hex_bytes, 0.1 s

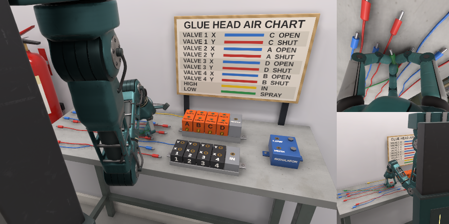R -123 528 777, -3 100 3, -37 2 -93, 9, tips 0 -12 135, 12 7 135, -10 6 134. Base. Camera 534, -3 48 87, 100 5 0

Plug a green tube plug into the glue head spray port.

800800800800800800F688007B981C8528338277AD82D829800800800
